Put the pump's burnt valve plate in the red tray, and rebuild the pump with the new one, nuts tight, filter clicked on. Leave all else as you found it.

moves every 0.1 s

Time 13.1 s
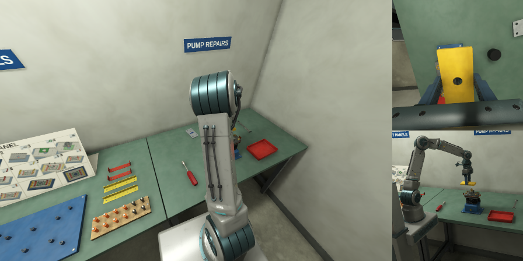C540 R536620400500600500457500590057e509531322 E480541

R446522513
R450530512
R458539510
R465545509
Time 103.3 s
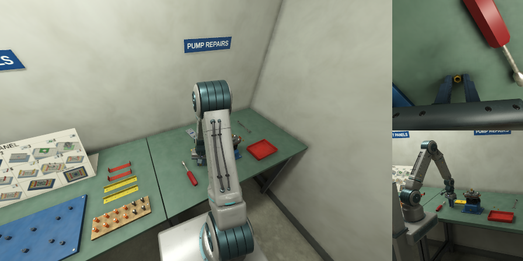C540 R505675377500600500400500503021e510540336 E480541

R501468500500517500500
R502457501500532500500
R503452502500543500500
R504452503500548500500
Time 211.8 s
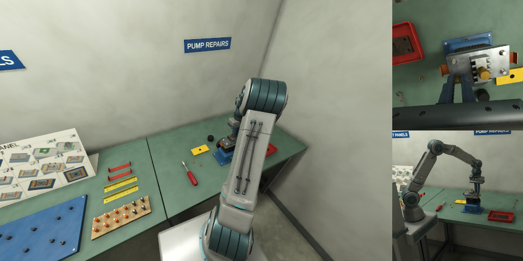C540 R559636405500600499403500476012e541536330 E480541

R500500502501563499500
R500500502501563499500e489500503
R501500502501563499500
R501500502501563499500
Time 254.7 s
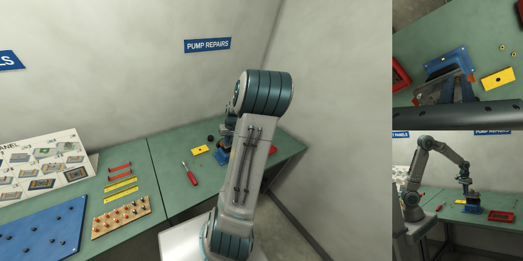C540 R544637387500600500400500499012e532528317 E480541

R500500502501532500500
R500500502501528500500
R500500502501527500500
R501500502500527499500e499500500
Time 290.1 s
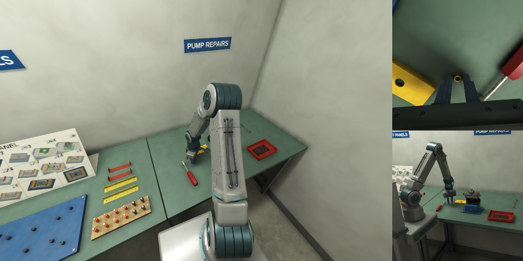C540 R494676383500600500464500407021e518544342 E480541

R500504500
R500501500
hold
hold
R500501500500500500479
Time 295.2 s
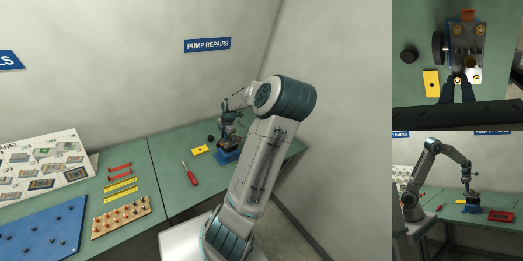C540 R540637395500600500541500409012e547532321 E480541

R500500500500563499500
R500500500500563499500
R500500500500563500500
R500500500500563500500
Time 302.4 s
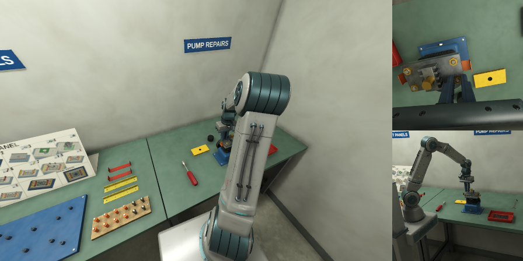C540 R540636395500600500402500478012e535530322 E480541

R500500501500562499500
R500500501500563499500
R501500501501563499500
R501500501501563499500e491499501
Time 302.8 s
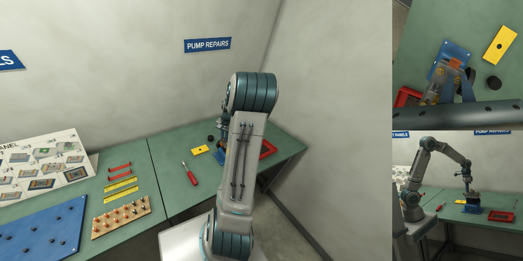C540 R540636395500600500420500561012e530530323 E480541

R501500501501563499500
R501500501500563499500
R501500501500563499500
R501500501501563499500
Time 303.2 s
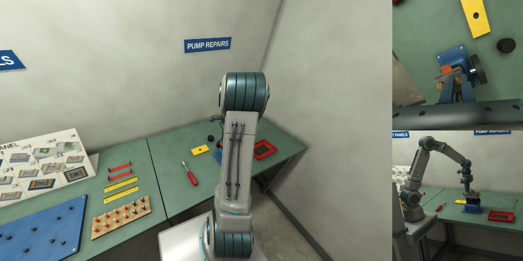C540 R539637396500600500496500600012e526530324 E480541

R501500500501563499500
R501500500501562499500
R501500500500561499500
R501500500500548499500
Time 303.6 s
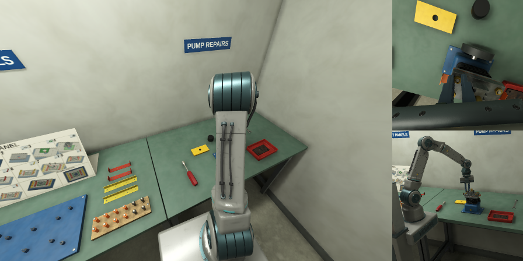C540 R539637396500600500572500569012e520531324 E480541

R501500500500525499500
R501500500500507500510
R501500500500501500509
hold
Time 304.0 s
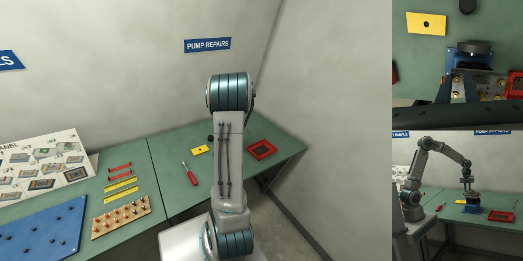C540 R540637396500600500581500559021e519531325 E480541

hold
R499500500500486500500
R500500500500463500500
R500500500500445500500
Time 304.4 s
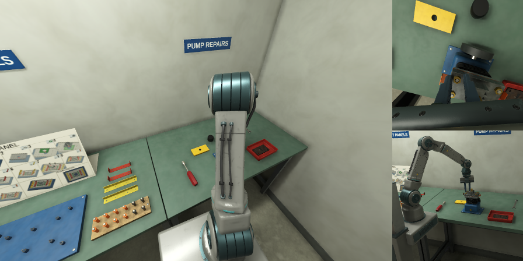C540 R540637396500600500558500581021e520531325 E480541

R500500499500438500500
R500500500500437500500
R500500500499437500500
R500500500499437501500
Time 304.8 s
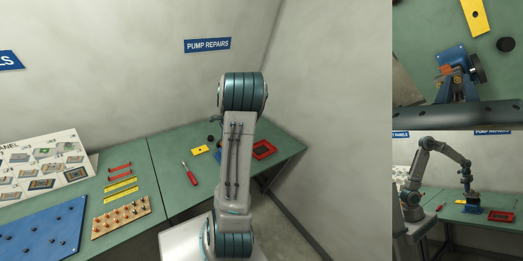C540 R539637396501600500475500597021e525530324 E480541

R500500500499437501500e517500497
R500499500500437501500
R501499500500438500500
R500500500500438500500
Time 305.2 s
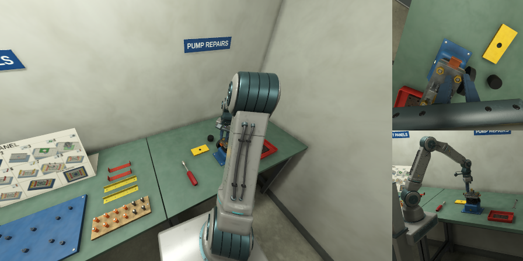C540 R540636396500600500410500543021e531530322 E480541

R500501500500437500500
R500500500500437501500
R500500499499437501500
R500500500499437500500
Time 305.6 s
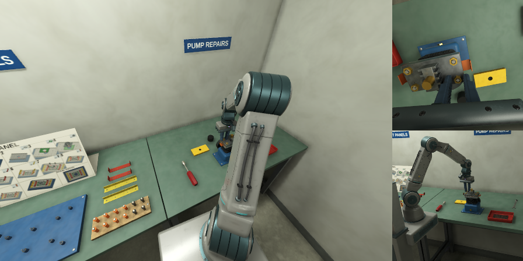C540 R540637395500600500409500458021e536530322 E480541

R500500500500437500500
R500500500500437500500
R500500500500437500500
R500500500500437500500
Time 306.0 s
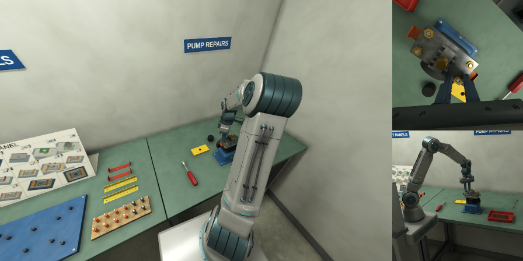C540 R540636396500600500474500403021e541531321 E480541

R500500500500437501500e518503498
R500500499500437501500
R500500500500438500500
R500500500500438500500
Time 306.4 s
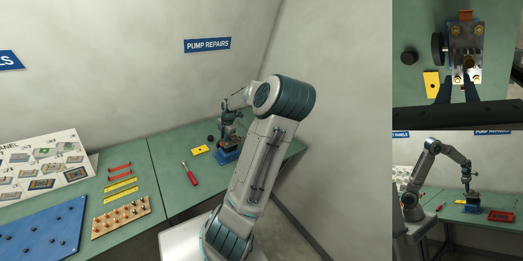C540 R540637395500600500557500418021e547532320 E480541

R499500500500439500500
R500500500500452500500
R500500500500475500500
hold
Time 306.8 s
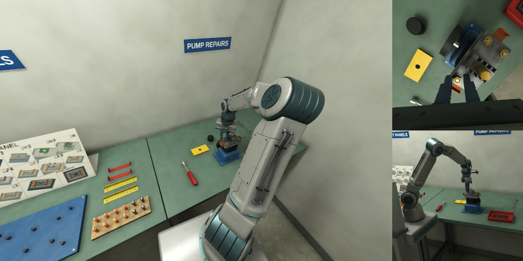C540 R540637395500600500592500460021e552534320 E480541

hold
hold
R500500500500500500479
hold
hold
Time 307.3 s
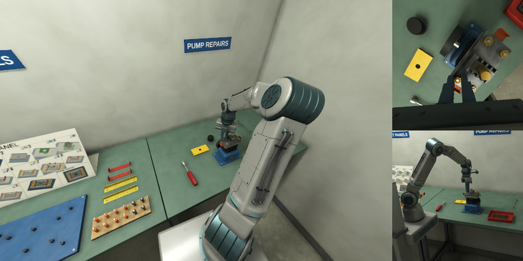C540 R540637396500600500592500460012e552534320 E480541

hold
R500500500500513500500
R500500500500537500500
R500500500500555500500
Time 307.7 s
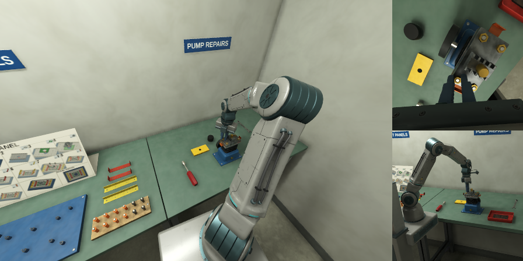C540 R540637396500600500581500441012e550533320 E480541

R500500500500562500500
R500500500500563500500
R500500500500563500500
R500500500500563500500e488498502
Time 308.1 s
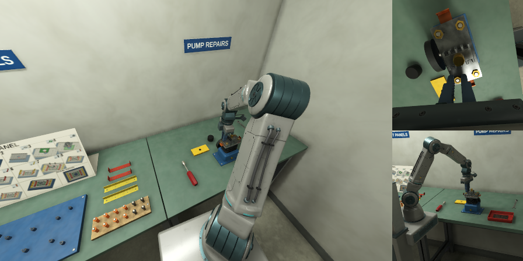C540 R540637396500600500507500400012e544531321 E480541

R500500500500563499500
R500500500500563499500
R500500500500562499500
R500500501500562500500
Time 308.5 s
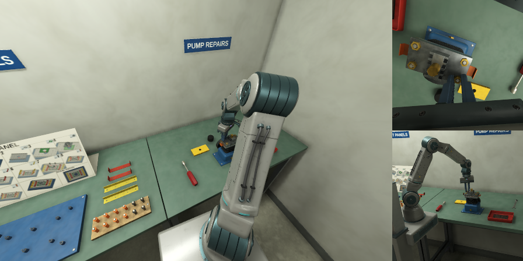C540 R540637395500600500428500430012e538531321 E480541

R500500501500563500500
R500500501500563500500
R500500501500563499500
R500500501500563499500
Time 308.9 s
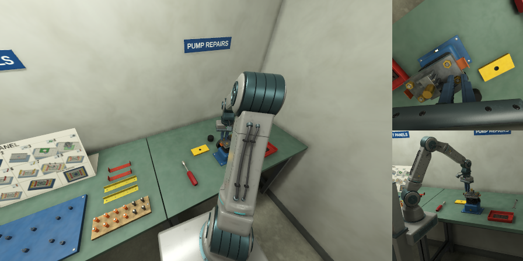C540 R540637395500600500401500510012e533530322 E480541

R501500501501563499500
R501500501501563499500
R501500501501563499500e491500502
R501500501500563499500
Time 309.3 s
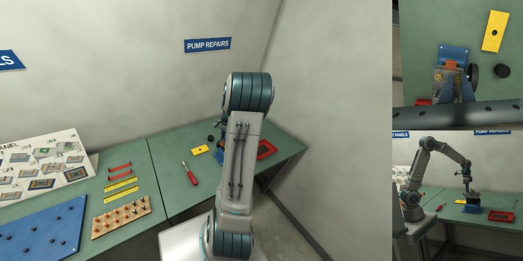C540 R540637396500600500445500583012e528530323 E480541

R501500501500563499500
R501500501500563499500
R501500500501563499500
R501500500501562499500
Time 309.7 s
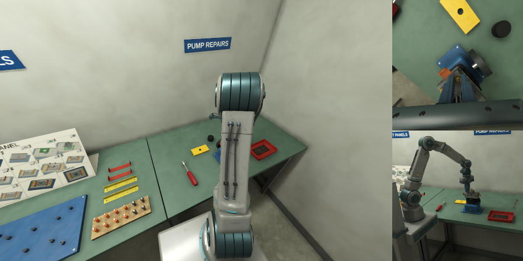C540 R539637396500600500529500596012e523531324 E480541

R501500500500561499500
R501500500500548499500
R501500500500525499500
R501500500500507500510
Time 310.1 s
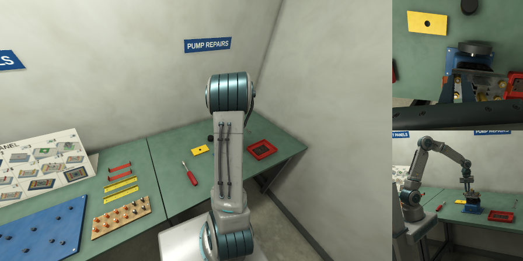C540 R539637396500600500580500560012e519531325 E480541

R501500500500501500509
hold
hold
R499500500500486500500
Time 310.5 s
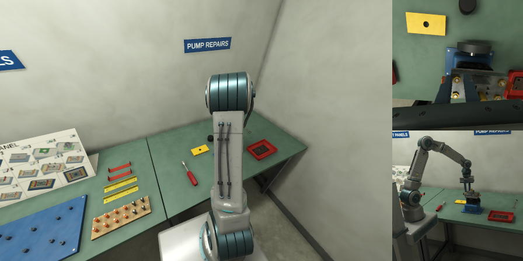C540 R540637396500600500581500559021e519531325 E480541

R500500500500463500500
R500500500500445500500
R500500500500438500500
R500500500500437501500
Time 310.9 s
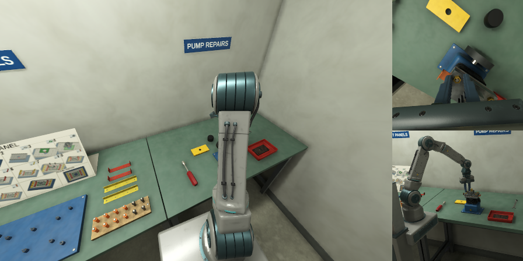C540 R539637396500600500529500596021e522531324 E480541

R500500499499437501500
R501500499499437500500
R500500500500437500500
R500500500500437501500
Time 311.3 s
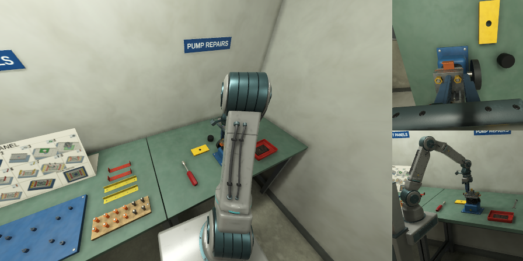C540 R540637396500600500445500584021e527530323 E480541

R500500500500437501500e516500497
R500500500500437500500
R500499500500438500500
R500499500499438500500
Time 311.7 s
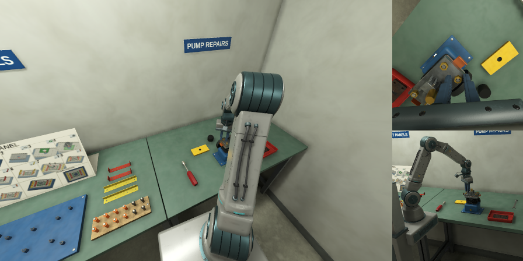C540 R540637396500600500401500511021e533530322 E480541

R500500500499437500500
R500501500500437500500
R500500500500437501500
R500500500500437501500
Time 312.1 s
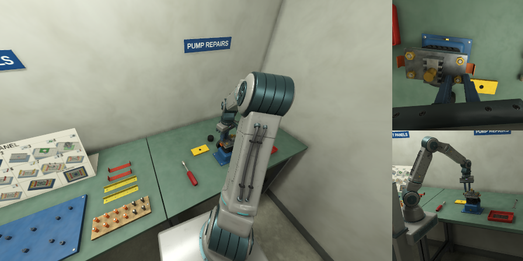C540 R540637396500600500428500431021e538531322 E480541

R500500500500437500500
R500500500500437500500e517503498
R500500500500437500500
R501500500500437500500
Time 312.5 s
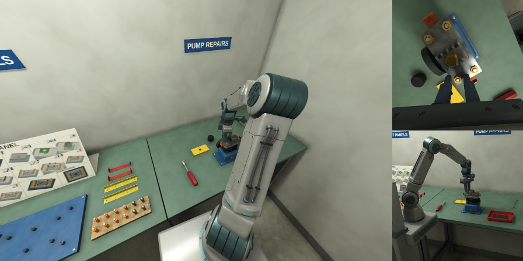C540 R540637396500600500507500400021e545532321 E480541

R500500500500437500500
R499500500500438500500
R500500500500439501500
R500500500500453501500
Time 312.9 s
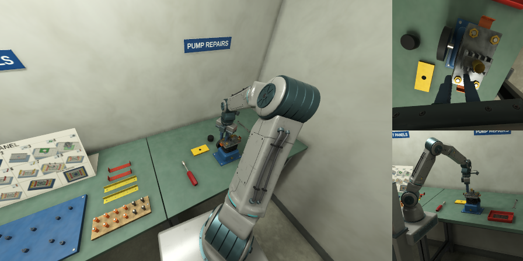C540 R540637396500600500581500441021e551533320 E480541

R500500500500475500500
hold
hold
hold
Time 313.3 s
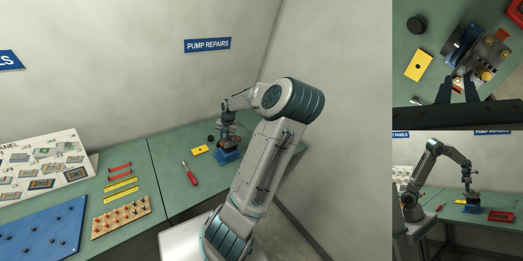C540 R540637396500600500592500460021e553534320 E480541

R500500500500500500479
hold
hold
hold
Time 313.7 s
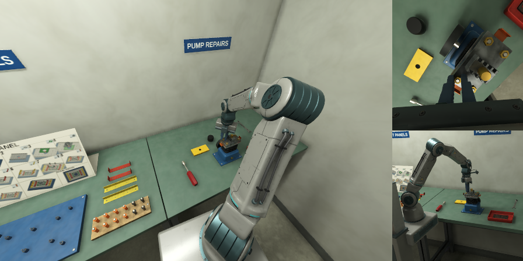C540 R540637396500600500592500460012e553534320 E480541

R500500500500504500500
R500500500500525500500
R500500500500547500500
R500500500500560500500
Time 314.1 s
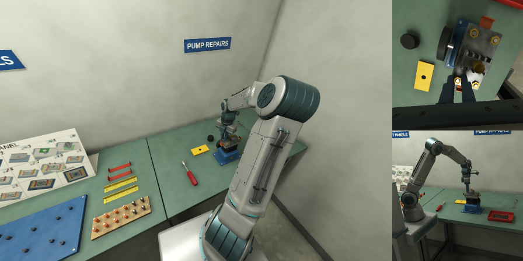C540 R540637396500600500567500426012e550533321 E480541

R500500500500562500500
R500500500500563500500
R500500500500563500500
R500500500500563499500
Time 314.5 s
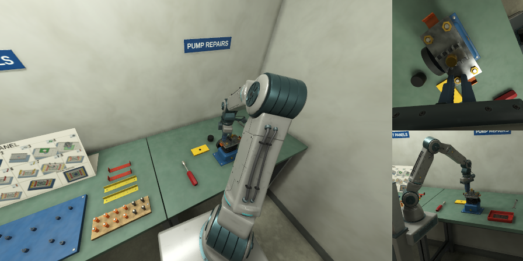C540 R540637396500600500486500401012e543531321 E480541

R500500500500563499500e488498502
R500500500500563499500
R500500501500563500500
R500500501500563500500
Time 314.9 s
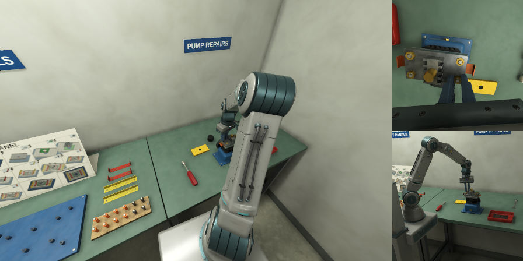C540 R540637395500600500415500448012e538531322 E480541

R500500501500561500500
R500500501500549500500
R500500501500536500500
R500500501500529499500
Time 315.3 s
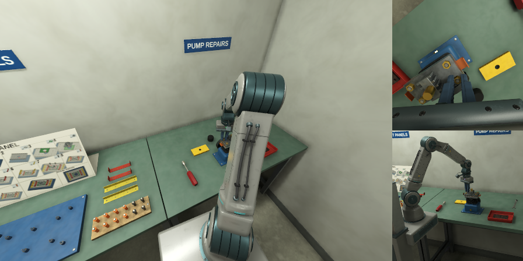C540 R540637395500600500400500509012e533530323 E480541

R500500501500528499500
R501500501500527500500
R501500501501527500500
R501500501501527500500
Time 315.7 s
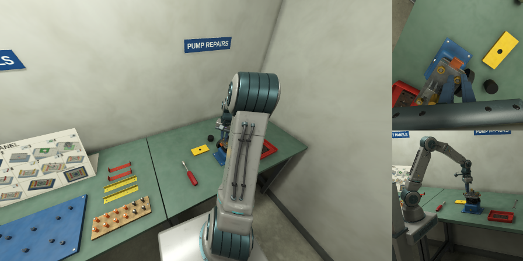C540 R540637395500600500411500546012e531530323 E480541

R501500501501527499500
R501500501500527499500
R501500501500527500500
R501500501500528500500
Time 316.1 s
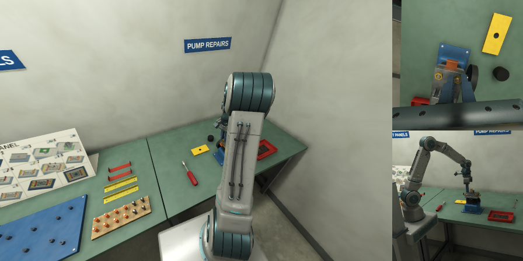C540 R540637395500600500434500575012e529530323 E480541

R500500500500499500500
hold
hold
hold
hold
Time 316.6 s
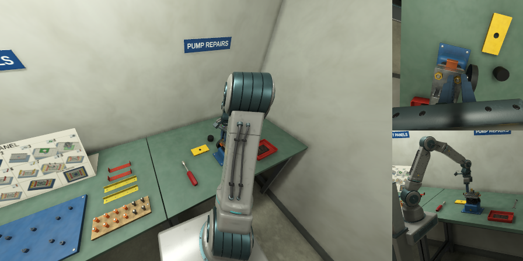C540 R539637395500600500430500572012e528530323 E480541

R500500500500499500510
R500498500500499500509
R500488500
R500474500
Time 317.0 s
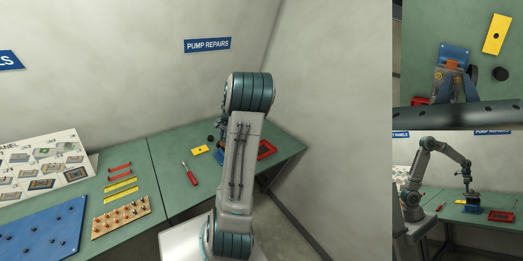C540 R539636395500600500430500571021e528530322 E480541

R501459500
R501451501
R500454501
R500463500
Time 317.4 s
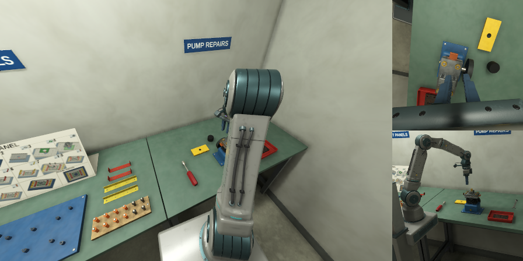C540 R539618396500600500430500571021e527526315 E480541

R500479500
hold
R500500500
hold
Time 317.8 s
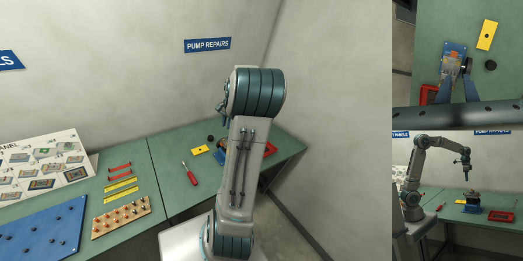C540 R539612395500600500430500571021e527526313 E480541

hold
hold
B500500498
B499500495
B499500492
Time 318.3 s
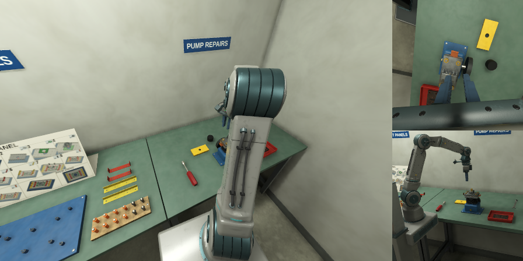C540 R539613395500600500430500571021e527526314 E480541

B499500489
B499500486
B498500485
B497500483
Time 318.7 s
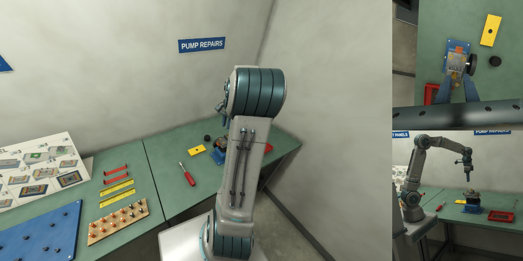C540 R539613395500600500430500571021e527526314 E480541

B497500483
B498500482
B498500482
B498500482
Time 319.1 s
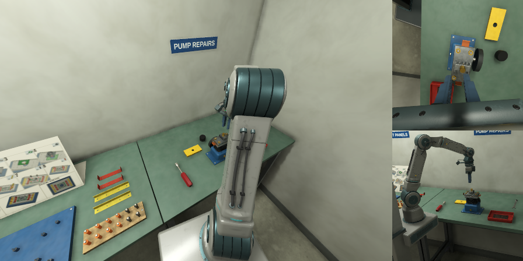C540 R540613395500600500430500571021e527526313 E480541

B497500482
B498500483
B498500484
B498500486
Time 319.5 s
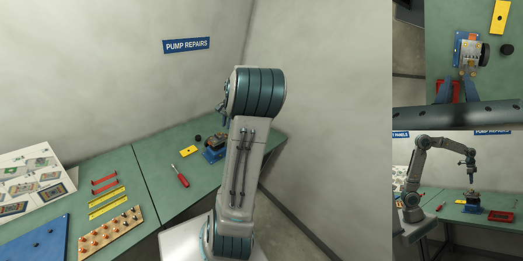C540 R539613395500600500430500571021e527526314 E480541

B498500488
B499500490
B499500493
B499500496
